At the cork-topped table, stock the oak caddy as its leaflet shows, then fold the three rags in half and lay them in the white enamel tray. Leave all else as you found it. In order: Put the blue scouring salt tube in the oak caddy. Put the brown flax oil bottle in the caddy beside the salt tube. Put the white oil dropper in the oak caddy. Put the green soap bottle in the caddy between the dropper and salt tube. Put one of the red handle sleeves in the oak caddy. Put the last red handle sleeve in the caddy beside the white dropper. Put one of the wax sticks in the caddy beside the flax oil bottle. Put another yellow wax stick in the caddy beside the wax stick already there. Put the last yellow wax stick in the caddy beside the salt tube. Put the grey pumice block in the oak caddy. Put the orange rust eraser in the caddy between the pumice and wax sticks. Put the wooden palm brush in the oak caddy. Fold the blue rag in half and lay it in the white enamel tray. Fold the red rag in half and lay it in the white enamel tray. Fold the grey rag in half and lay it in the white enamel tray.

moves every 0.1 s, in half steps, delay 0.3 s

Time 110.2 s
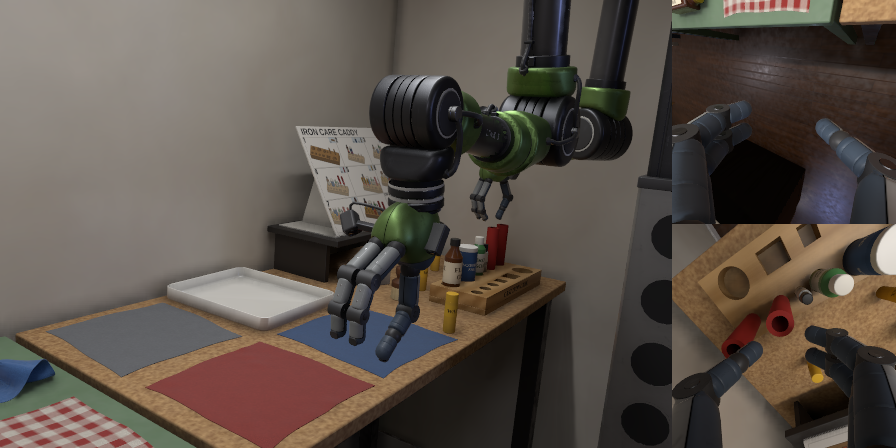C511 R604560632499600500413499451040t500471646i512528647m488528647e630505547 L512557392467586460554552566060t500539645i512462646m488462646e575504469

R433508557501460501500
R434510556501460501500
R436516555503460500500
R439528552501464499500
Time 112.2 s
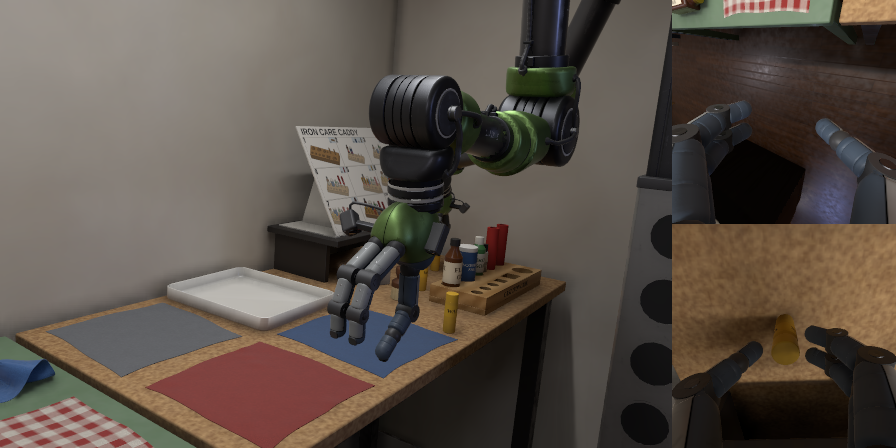C511 R578589654500600500444500417038t500472646i512527647m488527647e612499573 L512557392467586460554552566060t500539645i512462646m488462646e575504469

Rt500506500i500494500m500495500
Rt500506500i500494500m500495500
Rt500506500i500494500m500495500
Rt500501500i500499500m500495500
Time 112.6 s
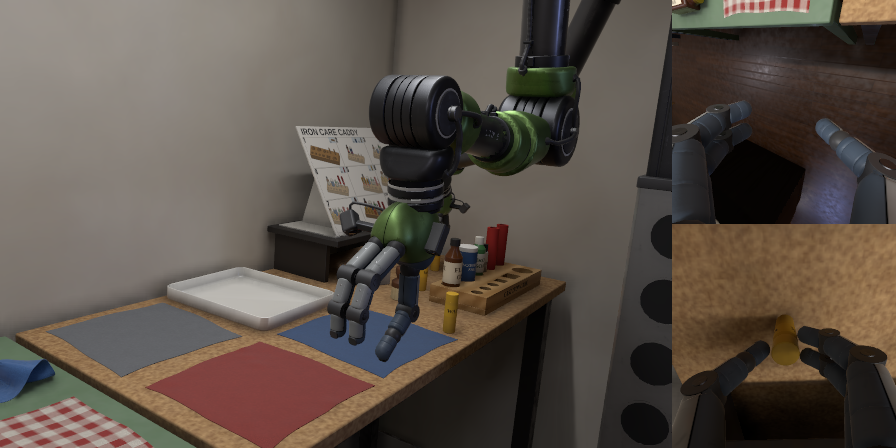C511 R578589654500600500444500417023t500480646i512519647m488521647e612499573 L512557392467586460554552566060t500539645i512462646m488462646e575504469

Ri500499499m500495500
Rt500505498i500495498m500498499
Rt500510497i500493498m500497499
Rt500511496i500492498m500496498
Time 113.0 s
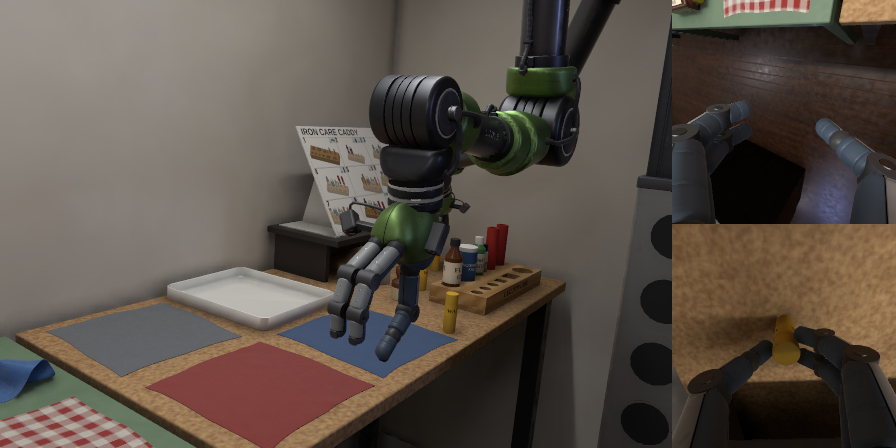C511 R578588654500600500444500417019t500481646i512518647m488516647e612499573 L512557392467586460554552566060t500539645i512462646m488462646e575504469

Rm500495498
Ri500491497m500494498
Rt500508497
hold
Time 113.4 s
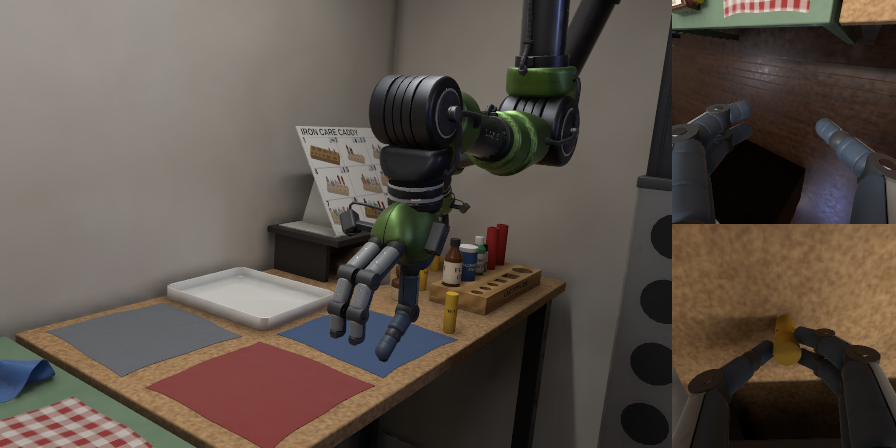C511 R578589654500600500444500417016t500484645i512517647m488517647e612499573 L512557392467586460554552566060t500539645i512462646m488462646e575504469

hold
R500492500t500509497i500490497m500493498
R500484500
R501470499
R501454499
R501434496t500510496m500493497
R501420493500498500500
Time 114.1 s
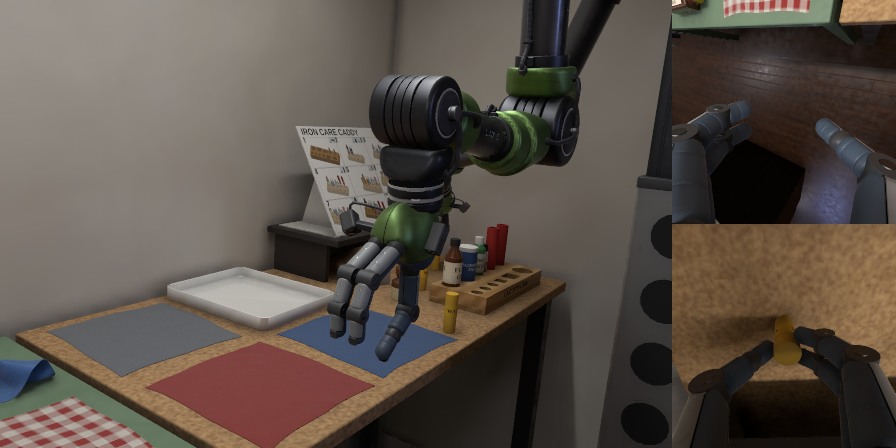C511 R578587654500600500444500417016t500484645i512517647m488517647e612499572 L512557392467586460554552566060t500539645i512462646m488462646e575504469

R500412483m500492497
R496412470497496500500t500511496i500489496
R493420453
R489430441
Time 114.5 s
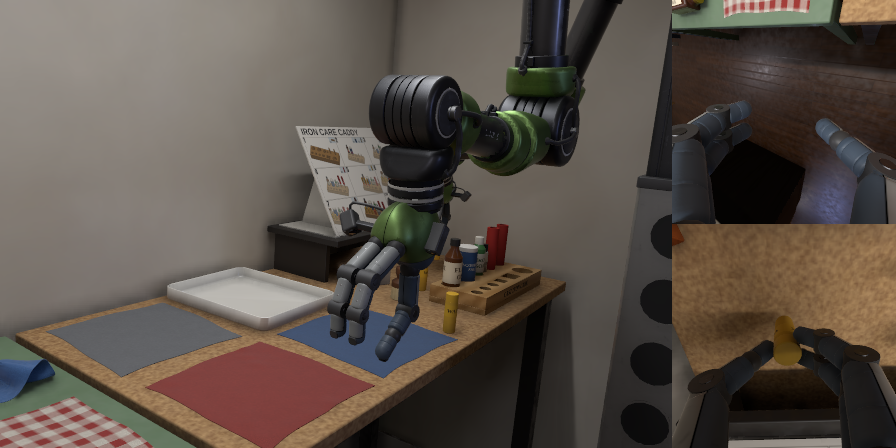C511 R578577654500600500444500417016t500484645i512517647m488517646e615501568 L512557392467586460554552566060t500539645i512462646m488462646e575504469

R489446426499498499500
R487458418499496499500
R487466412
R485470411499496501500
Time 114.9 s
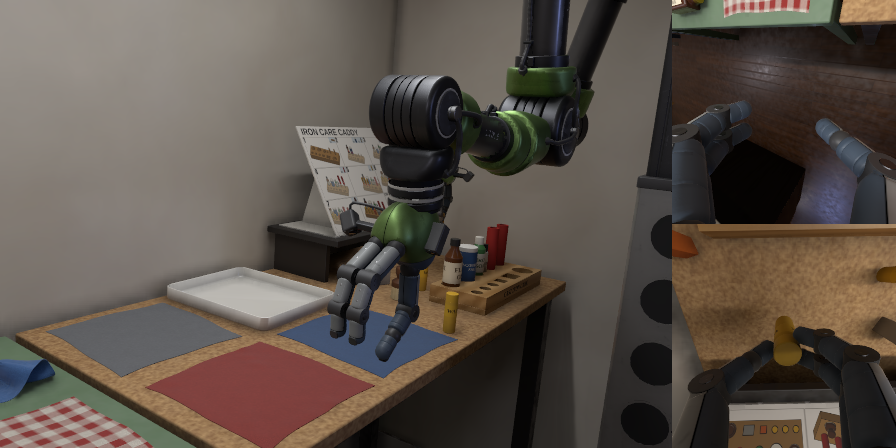C511 R576564646500600500445499416016t500484645i512517647m488517646e618503561 L512557392467586460554552566060t500539645i512462646m488462646e575504469

R487474409
R487476409499496501500
R488476408
R494476408497496500500
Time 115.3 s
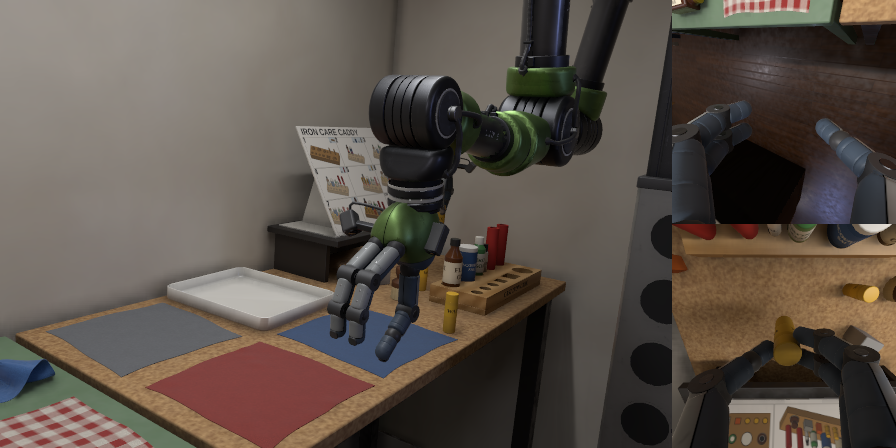C511 R574558631500600499447499415016t500484645i512517647m488517646e623504553 L512557392467586460554552566060t500539645i512462646m488462646e575504469

R505478408
R518480410497496500500
R533484414497496500500
R546488418497496500500
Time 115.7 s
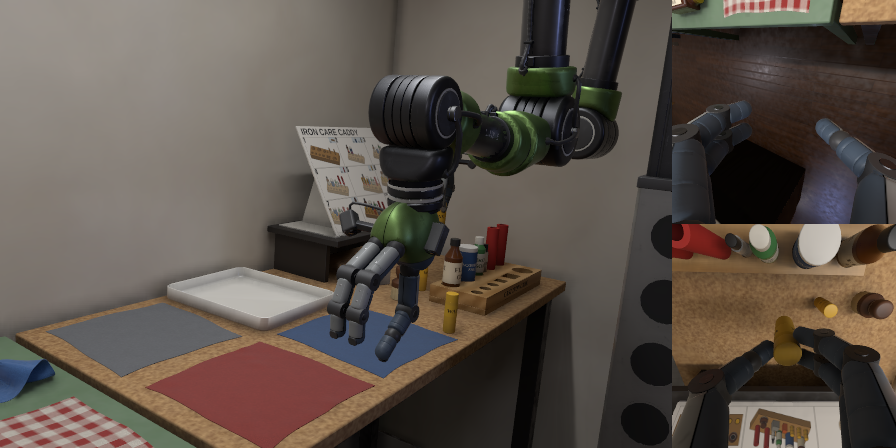C511 R572555618500600499449499414016t500484645i512517647m488517646e629505546 L512557392467586460554552566060t500539645i512462646m488462646e575504469

R559492426497496500500
R567496431
R571498436497496500500
R573502437
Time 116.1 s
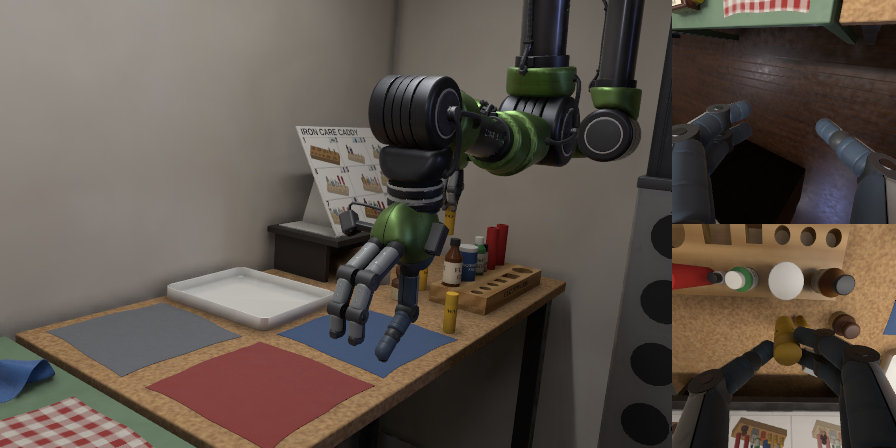C511 R579552602500600498451498413016t500484645i512517647m488517646e640505538 L512557392467586460554552566060t500539645i512462646m488462646e575504469

R566506433
R556514428500496500500
R533526425
R508538425499496501500
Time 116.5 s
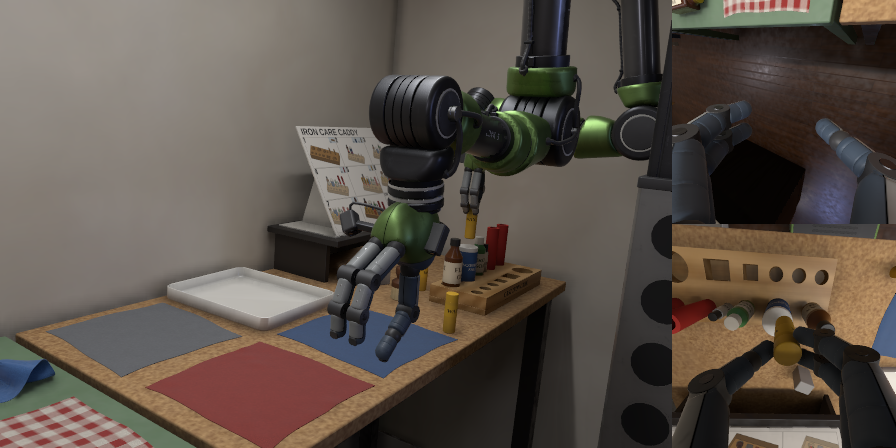C511 R589552593500600497452498412016t500484645i512517647m488517646e653501529 L512557392467586460554552566060t500539645i512462646m488462646e575504469

R482548431497496500500
R467556437
R462564450
R468572462
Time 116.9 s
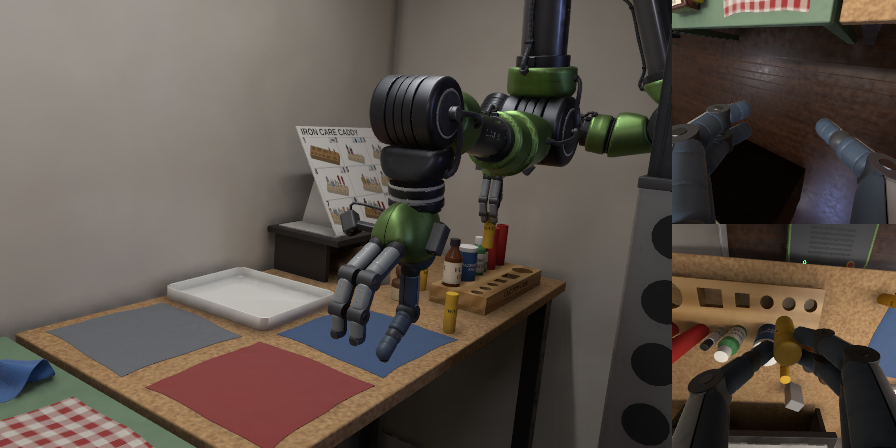C511 R593558580500600497454497411016t500484645i512517647m488517646e663498529 L513557392467586460554552566060t500539645i512462646m488462646e575504469

R480572474499498501500
R490564484
R497546494
R501532499
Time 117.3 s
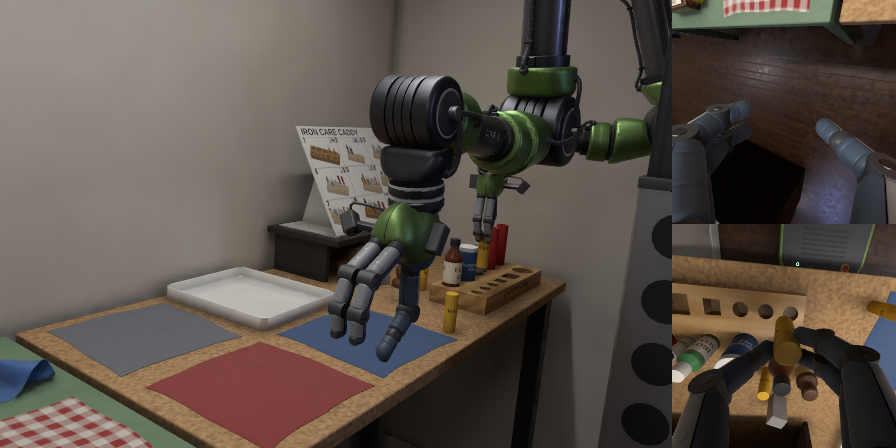C511 R588567573500600497455497411016t500484645i512517647m488517646e662500536 L512557392467586460554552566060t500539645i512462646m488462646e575504469

hold
hold
R500502500
hold
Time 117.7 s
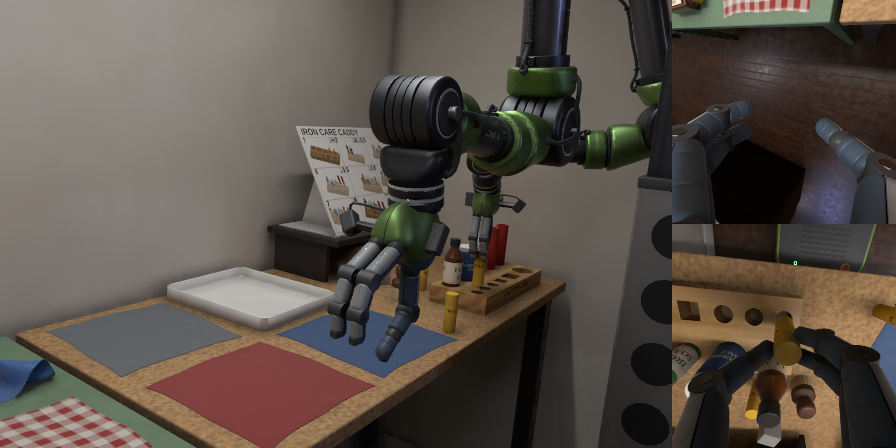C511 R587575572500600496455497411016t500484645i512517647m488517646e661500536 L512557392467586460554552566060t500539645i512462646m488462646e575504469

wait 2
Rt500510497i500488496m500491497
R500500500499500499500
R500502500
R500502500500500497500
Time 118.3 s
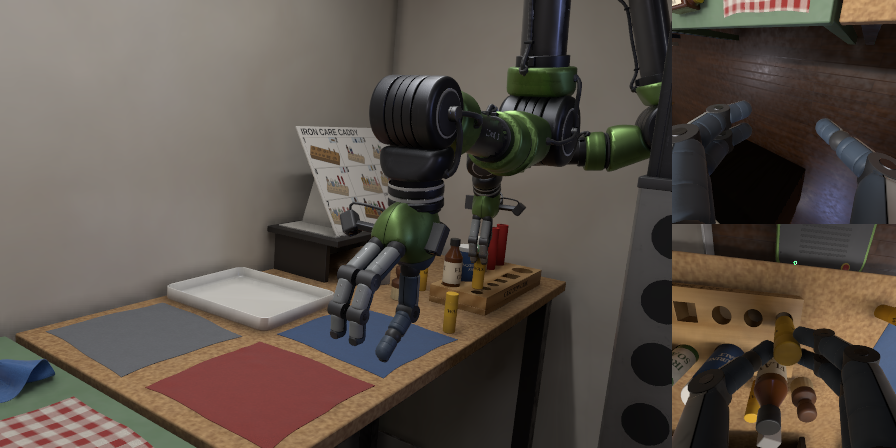C511 R587576572500600496455496411016t500484646i512517647m488516646e661500536 L512557392467586460554552566060t500539645i512462646m488462646e575504469

R500504500500500497500
R500506500
R500508500499500499500
R501510499
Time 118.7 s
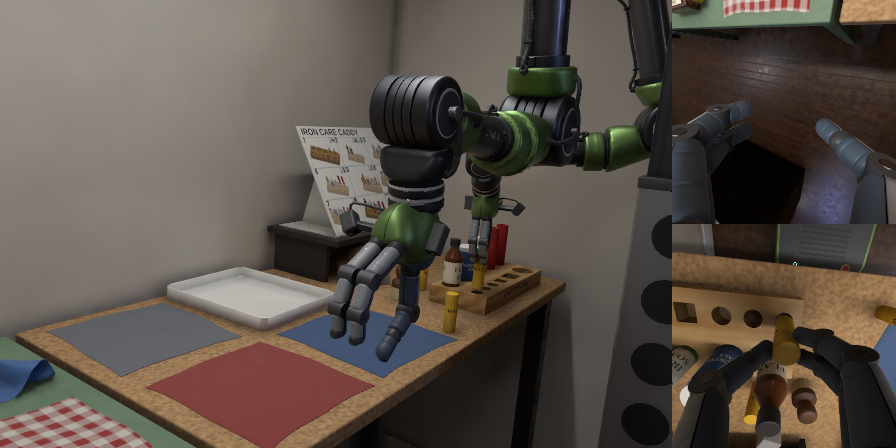C511 R587576572501600496455497411016t500483646i512516647m488516646e660500537 L512557392467586460554552566060t500539645i512462646m488462646e575504469

R501512499
R503512500
R501514501
R501514501
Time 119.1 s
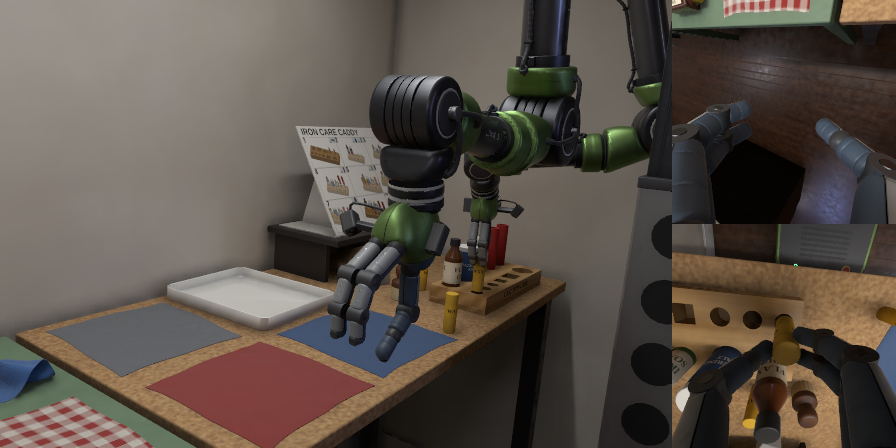C511 R587578572502600495455497411016t500483646i512516647m488516646e659501537 L512557392467586460554552566060t500539645i512462646m488462646e575504469

R500514500
R501512499
R501512499
R501512499
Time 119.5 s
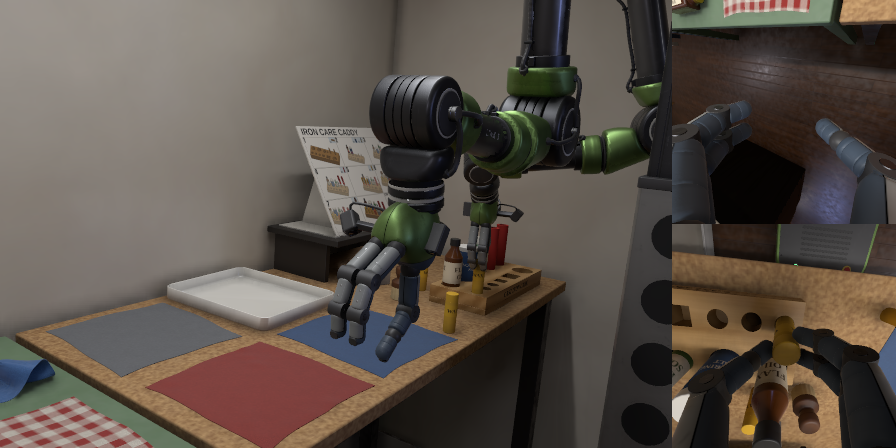C511 R587580572501600495455497411016t500483646i512516647m488516646e659501537 L512557392467586460554552566060t500539645i512462646m488462646e575504469

R500514500
R500514500
R500514500
R501512501
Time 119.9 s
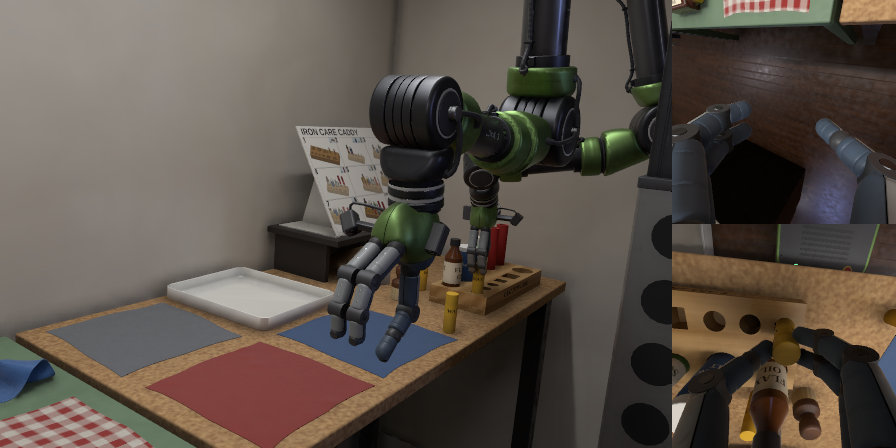C511 R587582572502600495455497411016t500483646i512516647m488516646e658501537 L512557392467586460554552566060t500539645i512462646m488462646e575504469

R500510500
R500508500
R500506500
hold
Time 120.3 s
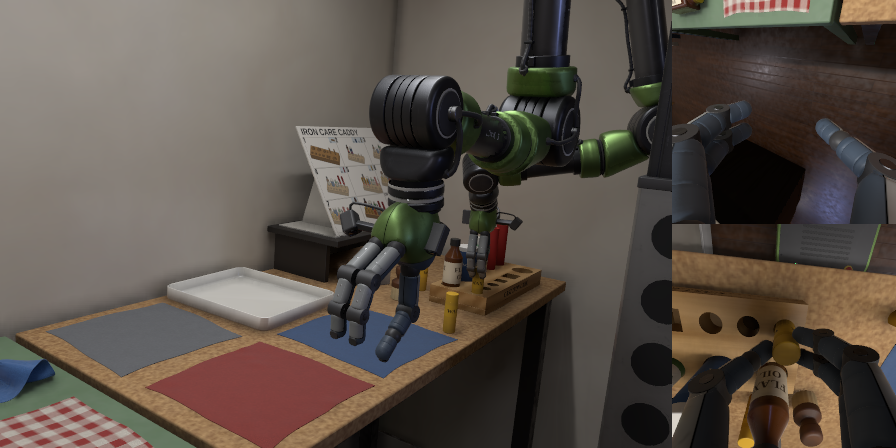C511 R587585572502600495455497411016t500483646i512516647m488516646e657501537 L512557392467586460554552566060t500539645i512462646m488462646e575504469

R503504500
hold
R503506500
R500500500
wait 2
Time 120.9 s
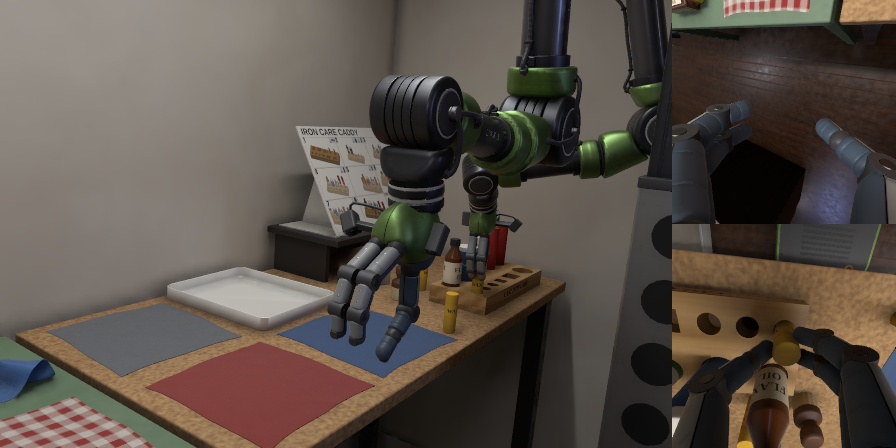C511 R587585572501600495455497411016t500483646i512516647m488516646e657501537 L512557392467586460554552566060t500539645i512462646m488462646e575504469

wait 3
Rt500506498i500495498m500496498
Rt500501500i500499500m500499500
Rt500498500i500501500m500501500
Rt500497500i500502500m500503500
Rt500496500i500504500m500504500
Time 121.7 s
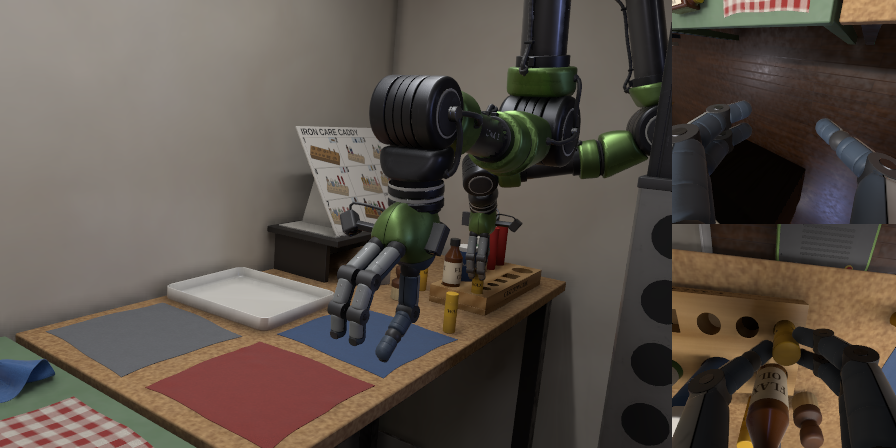C511 R587585572502600495455497411016t500483646i512517647m488516646e657501537 L512557392467586460554552566060t500539645i512462646m488462646e575504469

Rt500492500i500508500m500508500
Rt500494499i500506499m500506500
hold
Rm500501500
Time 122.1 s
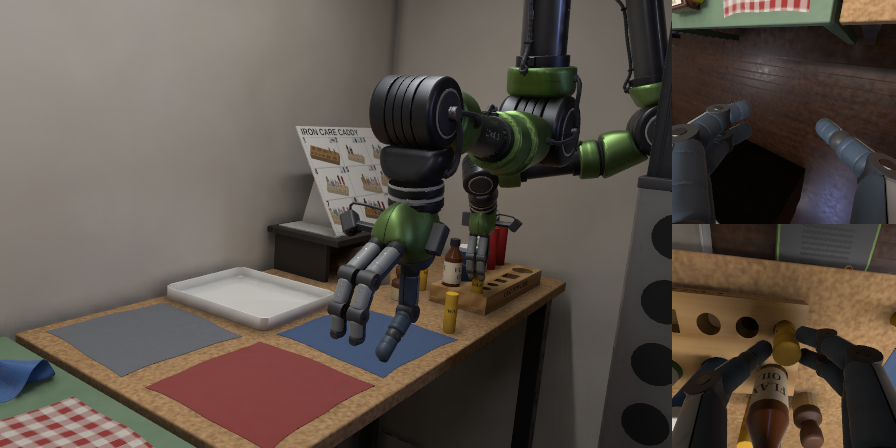C511 R587585572502600495455497411026t500478646i512521647m488521646e657501537 L512557392467586460554552566060t500539645i512462646m488462646e575504469

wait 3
R501494499i500499500
R501486499
R501472499
R501458499
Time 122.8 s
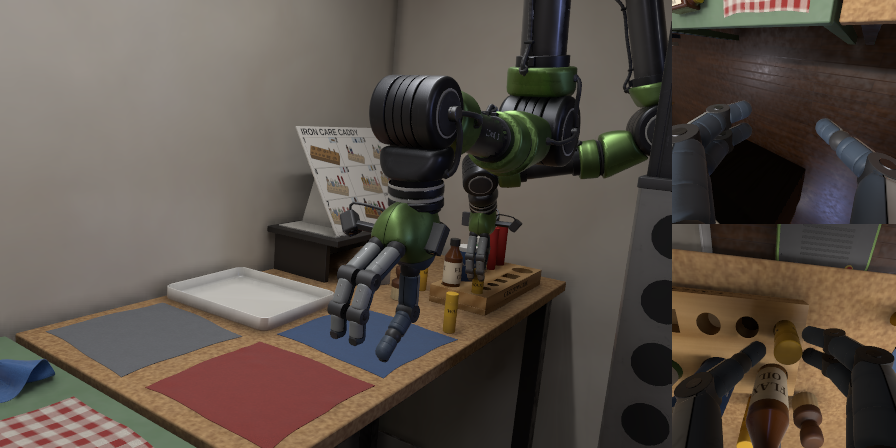C511 R587585572501600495455497411033t500474645i512525646m488525646e657501537 L512557392467586460554552566060t500539645i512462646m488462646e575504469

R496442493
R492434483
R479442464500496500500
R471458447501494499500t500499500i500501500m500501500
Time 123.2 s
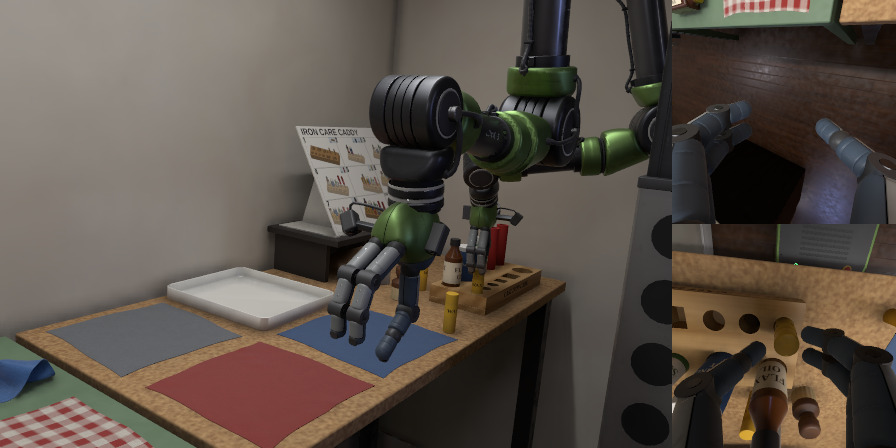C511 R587579571501600495455497411033t500474645i512524646m488525646e659501537 L512557392467586460554552566060t500539645i512462646m488462646e575504469

R461478435503490500500
R457490427503488500500i500502500m500502500
R457496425501486501500
R455498423501486501500t500499500i500502500
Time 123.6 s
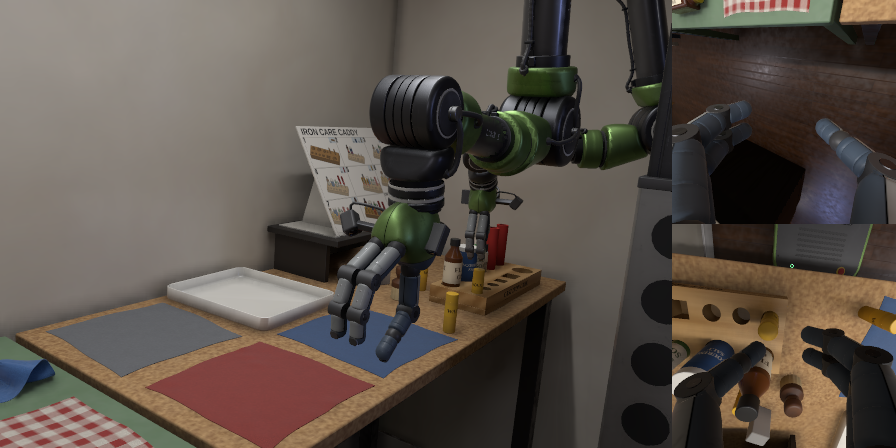C511 R583571564502600497458498409034t500474645i512525646m488525646e659501541 L512557392467586460554552566060t500539645i512462646m488462646e575504469

R457500425501486501500m500501500
R455500423501486501500t500498500i500502500m500501500
R457502425501486501500i500501500m500501500
R457504425501486501500
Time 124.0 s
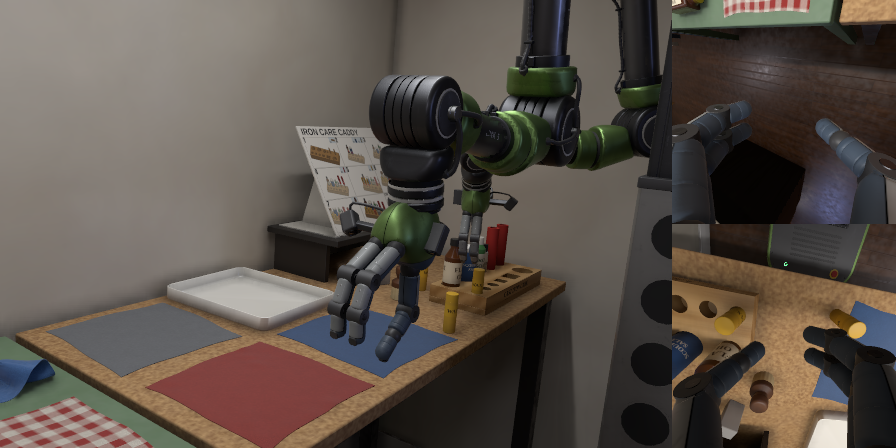C511 R575571550501600499466499406037t500473645i512527646m488527647e653502547 L512557392467586460554552566060t500539645i512462646m488462646e575504469

R460520430501488501500
R465536439
R474556456499494501500
R483568472
